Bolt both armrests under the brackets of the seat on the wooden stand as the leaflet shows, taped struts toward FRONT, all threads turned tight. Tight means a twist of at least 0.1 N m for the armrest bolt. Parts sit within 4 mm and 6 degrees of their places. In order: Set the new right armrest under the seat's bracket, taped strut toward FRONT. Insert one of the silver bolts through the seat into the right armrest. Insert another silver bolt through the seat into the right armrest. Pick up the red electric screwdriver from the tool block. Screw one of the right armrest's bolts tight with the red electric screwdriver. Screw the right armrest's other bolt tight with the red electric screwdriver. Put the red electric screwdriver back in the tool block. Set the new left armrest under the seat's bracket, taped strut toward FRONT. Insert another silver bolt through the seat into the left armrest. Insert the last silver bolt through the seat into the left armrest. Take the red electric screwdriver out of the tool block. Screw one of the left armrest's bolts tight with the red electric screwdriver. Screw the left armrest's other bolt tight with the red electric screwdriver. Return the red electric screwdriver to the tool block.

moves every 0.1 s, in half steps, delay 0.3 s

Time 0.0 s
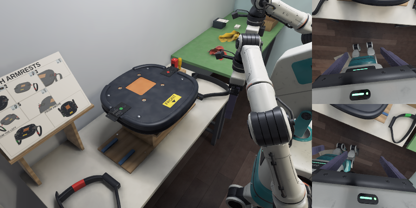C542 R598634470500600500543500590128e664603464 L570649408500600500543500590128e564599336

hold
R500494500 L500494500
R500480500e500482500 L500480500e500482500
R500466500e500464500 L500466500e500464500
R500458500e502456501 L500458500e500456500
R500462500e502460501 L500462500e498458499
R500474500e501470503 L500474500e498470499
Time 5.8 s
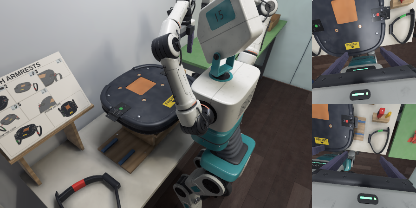C542 R561624545500600500559500581128e625592528 L522639490500600500559500581128e503589420

L504500499
R504500499
L504500501
hold
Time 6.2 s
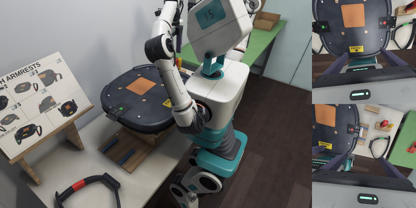C542 R550624547500600500554500584128e615592534 L515639490500600500554500584128e499589418

hold
hold
hold
hold
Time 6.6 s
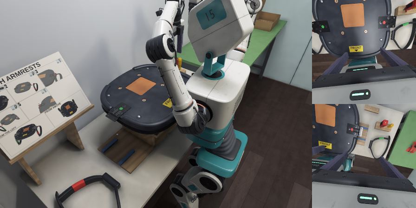C542 R551624547500600500554500584128e616593533 L516639490500600500554500584128e500589419

L501500503501500498500
L508498507504498495500
L515498511508498490500
L520496515511496485500
L525492519515494480500
L532486523518492477500e482502477
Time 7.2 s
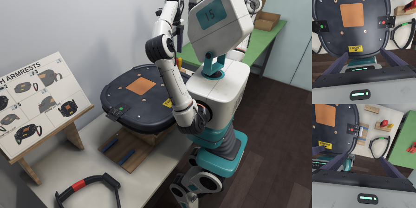C542 R551624547500600500554500584128e616593534 L516639491502600501554498584128e499590419

L538480525522492472500e481502475
L543472529523490468500e473508472
L545466530523490461500e467512472
L547456530525488458500
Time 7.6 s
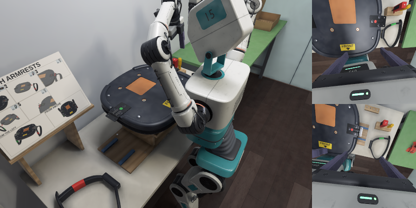C542 R551624547500600500554500584128e616593534 L523637496518597514548479585128e494590414

L547446529526484454500
L550436527523482449500e466516463
L547428524519478443500e470516465
L543420523513474435500e470518465
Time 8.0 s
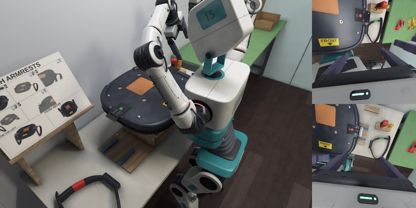C542 R551624547500600500554500584128e616593534 L533628502543584534529452582128e487593408

L533412522508472427500e470520465
L518406523503468421500e472520465
L496406524496464417500e472522463
L471410524490460410500e475524462
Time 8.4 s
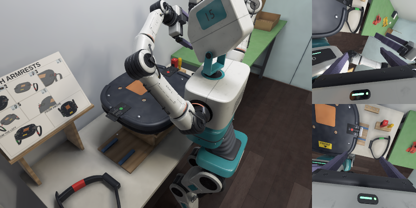C542 R551624547500600500554500584128e616593534 L543612507567553553488438577128e481597400

L442418527485458406500e475524460
L413434526481456405500e475526460
L389458524475454403500e475530460
L370488518472454402500e476532458
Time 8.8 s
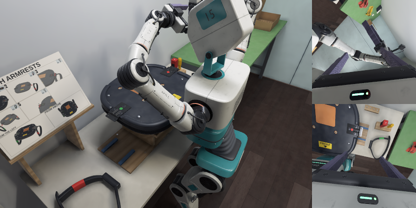C542 R551624547500600500554500584128e616593534 L541592512569511571434469568128e475601392

L358522509469452403500
L355560500464452406500
L358594484460452404500
L364618465460450406500e491534451
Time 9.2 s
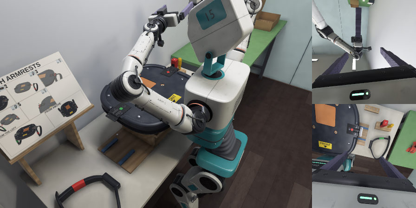C542 R551624547500600500554500584128e616592534 L515585517538487592417540540128e470608383

L372628442461446409500e490540448
L370616416468444407500e494546441
L362588390481440407500e498558430
L360556371496438412500e505566423
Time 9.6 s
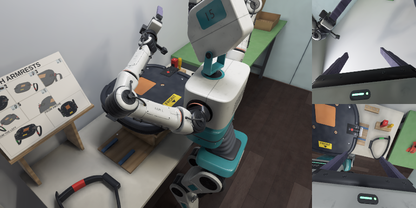C542 R551624547500600500554500584128e616593534 L484607512497505600461592494128e467617372

L367540361506438420500e513568424
L383538358510438427500e520564429
L403546356510440432500e527562433
L423552358511444434500e530560441
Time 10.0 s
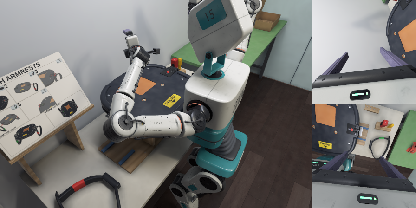C542 R551624547500600500554500584128e616593534 L455625488466530589535592483128e468631355

L441554360510446438500
L457556363509448442500
L473554373509452448500
L487554382510456453500
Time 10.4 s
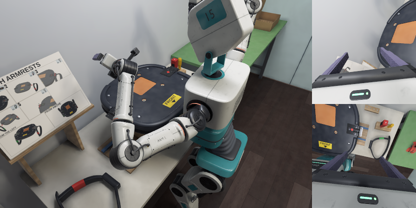C542 R551624547500600500554500584128e616593534 L435636457451546574578561514128e474644341

L496550391508458458500
L503544404504462461500
L507538416505468466500
L510534425503472472500
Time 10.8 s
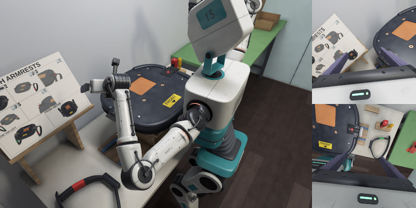C542 R551624547500600500554500584128e616593534 L430649430449562560585525546128e484654332

L513528437501476477500
L514524452502480482500
L510518463503484486500
L506512475501490490500e516500491
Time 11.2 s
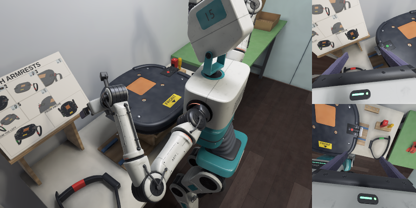C542 R551624547500600500554500584128e616593534 L432656414452571552577505564128e489658329

L504506489500496494500e508496496
L501502496
hold
hold
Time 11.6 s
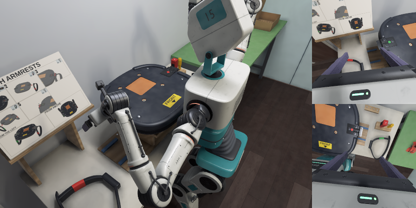C542 R551624547500600500554500584128e616593534 L435661405455576547568495573128e494661326

hold
hold
R500500500499504502500
R497502501498508506500
R496502501495512509500
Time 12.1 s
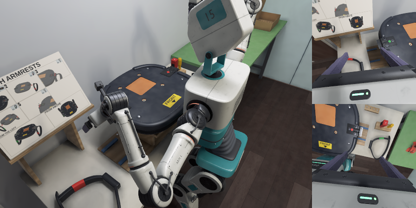C542 R551624547500600500554500584128e616593534 L435661405455576547568495573128e494661326

R496502501494518513500
R493502502490522516500e527510501
R491502501487526521500
R487500502484532522500
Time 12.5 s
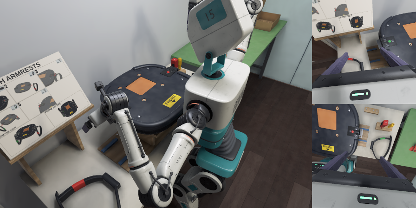C542 R550625547494600497562506578128e618594534 L435661405455576547568495573128e494661326

R485498501479536525500e538520500
R483496501476540528500e542522499
R481490500472544528500e545530504
R478486501463546530500e546534509
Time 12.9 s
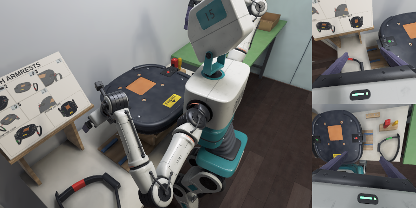C542 R547625548475596489576526560128e626598535 L435661405455576547568495573128e494661326

R474482502456548532500e547540510
R473476504449550532500e547544510
R473468504441550531500e545550511
R471460505433548530500e542554514
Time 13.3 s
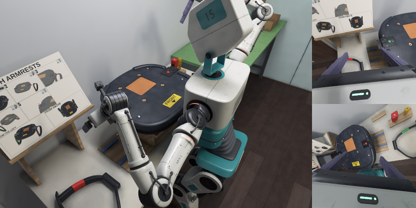C542 R542622548448583478581556520128e636605536 L435661405455576547568495573128e494661326

R472452508425544530500
R473446512416540529500
R475440519408536528500
R479436525401532526500e524568523
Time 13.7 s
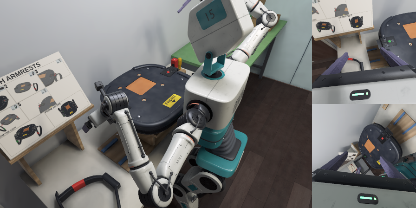C542 R536613549421553468562568460128e645616539 L435661405455576547568495573128e494661326

R481434532395524524500e516572528
R482434540389516522500e507570530
R481440551384510518500e501568530
R482448555380502517500e494564530
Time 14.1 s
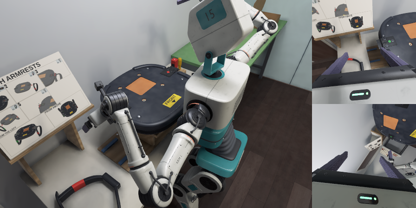C542 R531600555406508466535527410128e651631543 L435661405455576547568495573128e494661326

R478458558379494514500e488556530
R472472558380488512500e478552533
R463488555381482509500e471546535
R454502548382478507500e467542535
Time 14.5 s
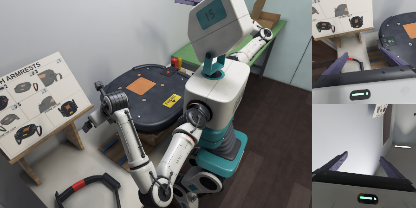C542 R528589565407473477533458415128e650641548 L435661405455576547568495573128e494661326

R445516539383476503500e463534536
R437530525389474499500e459522535
R432544513394474496500e460512531
R428556501398476491500e458506526
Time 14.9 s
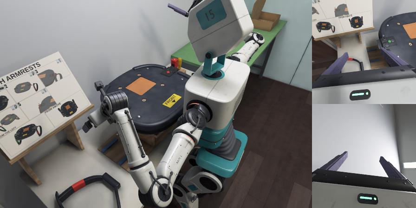C542 R518588577411454501546411496128e642653558 L435661405455576547568495573128e494661326

R430562489402478490500e456502525
R430576477408482484500e454496523
R439580469415488482500
R447582463422492480500
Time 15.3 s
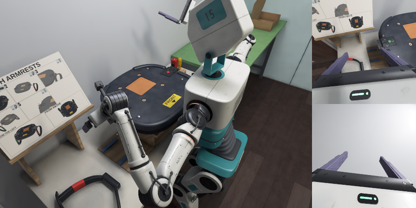C542 R502600578408465516536436568128e632655564 L435661405455576547568495573128e494661326

R456586462429496480500
R466584463436500478500
R477584467444506479500
R487580470450510479500e493430496 Le498500499
